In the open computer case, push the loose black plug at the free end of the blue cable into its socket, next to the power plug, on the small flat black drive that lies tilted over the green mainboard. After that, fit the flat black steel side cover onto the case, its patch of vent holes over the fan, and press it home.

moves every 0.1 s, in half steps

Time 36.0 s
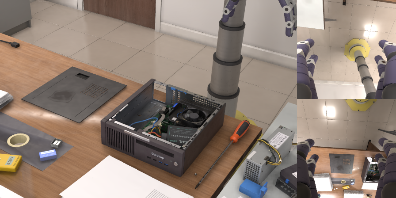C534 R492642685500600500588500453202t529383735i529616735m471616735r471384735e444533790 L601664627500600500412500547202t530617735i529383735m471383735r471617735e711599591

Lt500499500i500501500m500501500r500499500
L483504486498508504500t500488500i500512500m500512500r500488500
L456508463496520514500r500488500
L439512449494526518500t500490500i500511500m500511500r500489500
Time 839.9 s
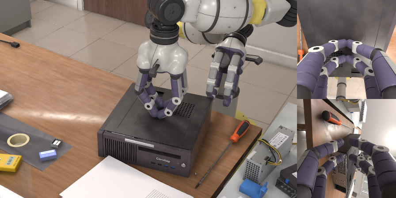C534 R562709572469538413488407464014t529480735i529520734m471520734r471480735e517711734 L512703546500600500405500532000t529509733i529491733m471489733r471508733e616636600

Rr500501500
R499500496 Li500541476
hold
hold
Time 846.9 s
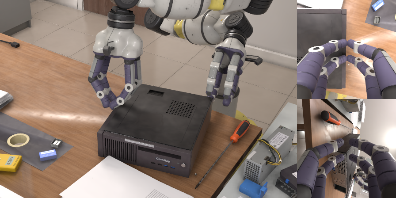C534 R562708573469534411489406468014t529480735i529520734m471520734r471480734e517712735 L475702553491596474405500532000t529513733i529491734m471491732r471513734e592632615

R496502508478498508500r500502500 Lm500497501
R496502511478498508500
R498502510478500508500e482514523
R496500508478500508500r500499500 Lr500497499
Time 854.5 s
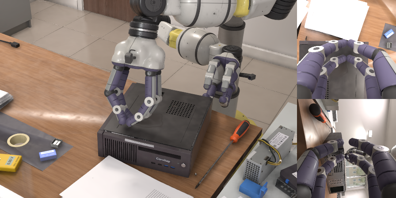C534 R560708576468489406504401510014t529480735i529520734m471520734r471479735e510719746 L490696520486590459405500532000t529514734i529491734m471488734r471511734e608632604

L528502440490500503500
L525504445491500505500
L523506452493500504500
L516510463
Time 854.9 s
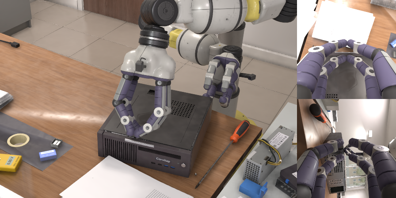C534 R560708576468489406504401510014t529480735i529520734m471520734r471480735e510719746 L495697508485587454405500532000t529513734i529491734m471488733r471511734e612633601

L509512477m500503499r500497499
L504510489
hold
hold
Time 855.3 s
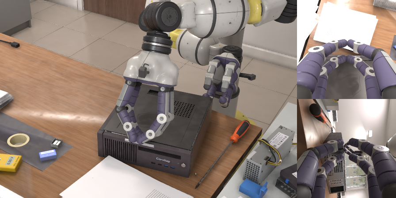C534 R560708576468489406504401510014t529480735i529520734m471520734r471480735e511719746 L497699504484587453405500532000t529513734i529491734m471488733r471511734e613634601

hold
L500500500
hold
L500502503
L501506504
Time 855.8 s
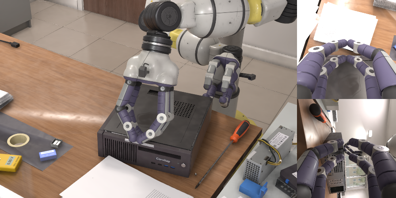C534 R560708576468489406504401510014t529480735i529520734m471520734r471480735e511719746 L497699505484587453405500532000t529513734i529491734m471488733r471511734e613634601

L501508504
L501506502
L500504503
L501504504
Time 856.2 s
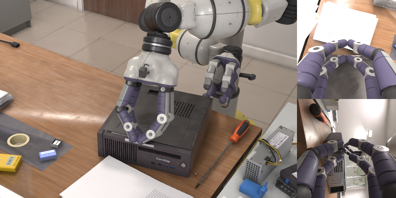C534 R560708576468489406504401510014t529480735i529520734m471520734r471480735e511719746 L497700505484587453405500532000t529513734i529491734m471488733r471510734e614635601

L501506504
L503506503
L501506504
L501506504
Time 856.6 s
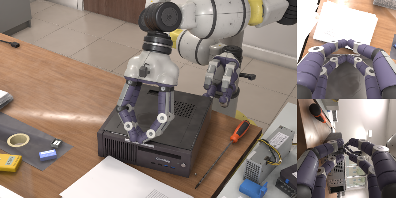C534 R560708576468489406504401510014t529480735i529520734m471520734r471480735e511719746 L497700506484587453405500532000t529513734i529491734m471488733r471510734e615635600

L502504506
L504504505500500500500m500502499
L503506503
L503504503
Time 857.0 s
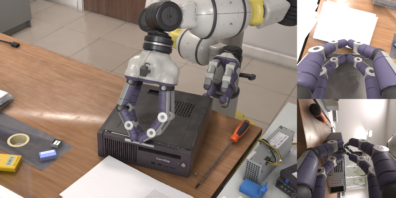C534 R560708576468489406504401510014t529480735i529520734m471520734r471480735e510719746 L497700507484587453405500532000t529513734i529491734m471488733r471510734e616636600

Lr500498499
L501504502
hold
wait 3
L503504503
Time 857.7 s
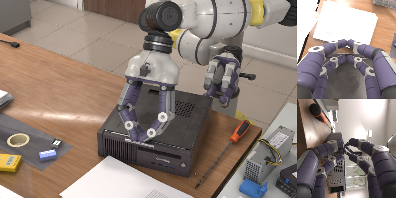C534 R560708576468489406504401510014t529480735i529520734m471520734r471480735e511719746 L497700507484587453405500532000t529513734i529491734m471488733r471511734e616636600

hold
L501504504m500502500
hold
hold
hold
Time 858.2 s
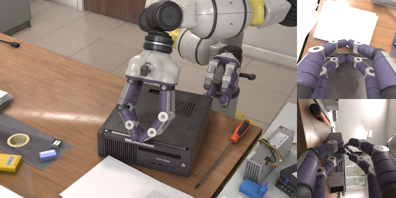C534 R560708576468489406504401510014t529480735i529520734m471520734r471480735e511719746 L498700508484587453405500532000t529513734i529491734m471488734r471511733e617636599

L500494500
R502498499 L498486501
R500496497 L491482511502500499500
R499494498 L483484527504500499500
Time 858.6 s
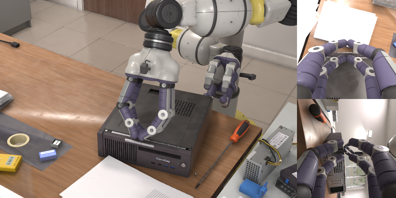C534 R560708576468489406504401510014t529480735i529520734m471520734r471480735e511719745 L497698509484587453405500532000t529513734i529491734m471488734r471511734e616634600

R497496500 L473492546506500498500
R500496500 L468498561509500495500
L461500572512500495500
L459500576512500495500
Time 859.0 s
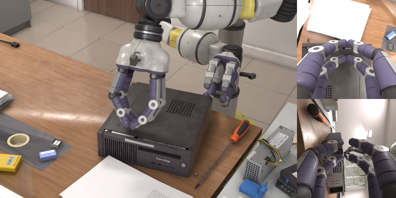C534 R560707576468489406504401510014t529480735i529520734m471520734r471479735e511719745 L490697521486590459405500532000t529513734i529491734m471488734r471511734e610633603

L461502575512500495500
R499500498 L459502576512500495500
L459500576513500494500e450494537
Rr500501500 L459500576513500494500e448496541
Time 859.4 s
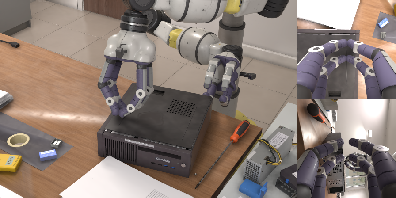C534 R560707576468489406504401510014t529480735i529520734m471520734r471480735e511719745 L482698538488594467405500532000t529513734i529491734m471488734r471511734e601632609

R500500500 L462504570512500495500
L466506562509500495500
L473510546506500498500
L479514531504500499500m500503499
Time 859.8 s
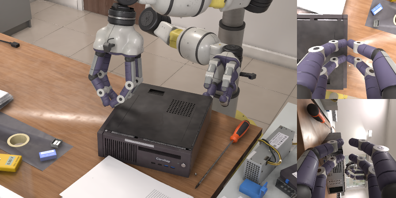C534 R560707576468489406504401510014t529480735i529520734m471520734r471480735e511719745 L474699552491596473405500532000t529513734i529491734m471488734r471511734e592631615

L490514513
L495512507
L498508504
L500506500
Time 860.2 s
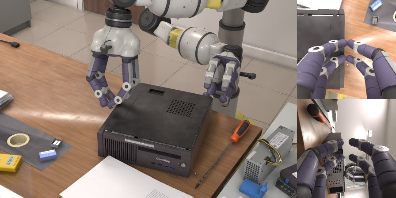C534 R560707576468489406504401510014t529480735i529520734m471520734r471481735e511719745 L473702554491596474405500532000t529513734i529491734m471488734r471511734e590632617

L503504497
L503504497
L504504499
L506504498m500501500
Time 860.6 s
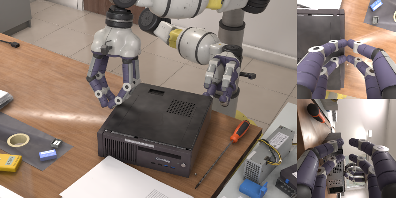C534 R560707576468489406504401510014t529480735i529520734m471520734r471481735e511719745 L473702554491596474405500532000t529513734i529491734m471490733r471512734e591632616

hold
hold
Lm500499500
Lr500497499
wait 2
R500498500 L503502497m500498501
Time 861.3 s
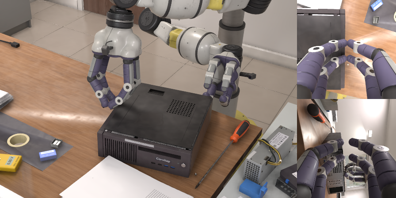C534 R560707576468489406504401510014t529480735i529520734m471520734r471481735e511719745 L473702554491596474405500532000t529513734i529491734m471491732r471513734e591632616

L505502496
R499498498
R499498498 L506502498
R499496498
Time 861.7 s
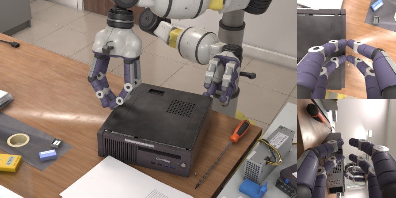C534 R560707576468489406504401510014t529480735i529520734m471520734r471480735e511719745 L474702554491596474405500532000t529513734i529491734m471490732r471512734e592632615

R500496500
R500496500
R500496500r500501499
R500496500
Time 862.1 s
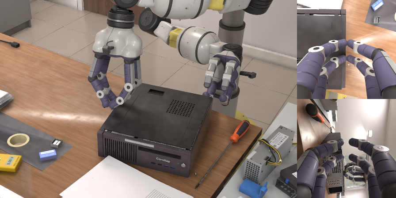C534 R560706576468489406504401510014t529480735i529520734m471520734r471478735e511719745 L474702554491596474405500532000t529513734i529491734m471489733r471512734e592632615

R500496500
R500496500r500503498
R500496500r500504498
R500494500r500506498
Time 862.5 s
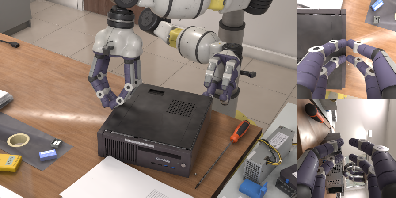C534 R560705576468489406504401510014t529480735i529520734m471520734r471476735e511719745 L474702554491596474405500532000t529513734i529491734m471489733r471512734e592632615

hold
Rr500507498
Rr500507498
Rr500508498
Lm500500501
Rr500508498
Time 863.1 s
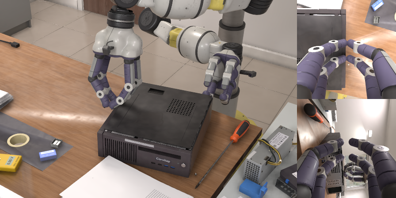C534 R560705576468489406503401510014t529480735i529520734m471520734r471479735e510719745 L474702554491596474405500532000t529513734i529491734m471490733r471512734e592632615

R502500499 L503504497
hold
R503498500 L503504497m500499500
R503498500e498494494 L503504497m500499500
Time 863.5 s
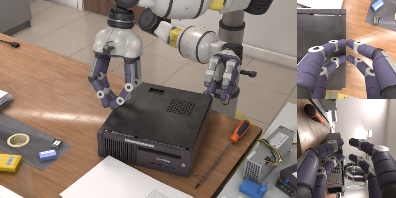C534 R560705576468489406503401510014t529480735i529520734m471520734r471480735e511719745 L474702554491596474405500532000t529513734i529491734m471490732r471512734e592632615

R504498499 L505504496
L505504496
hold
R502498499 L504504499
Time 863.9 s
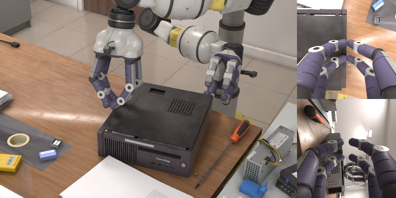C534 R560705576468489406503401510014t529480735i529520734m471520734r471480735e511718744 L475702553491596474405500532000t529513734i529491734m471490732r471512734e593633615

hold
Rr500506497
L502504499
hold
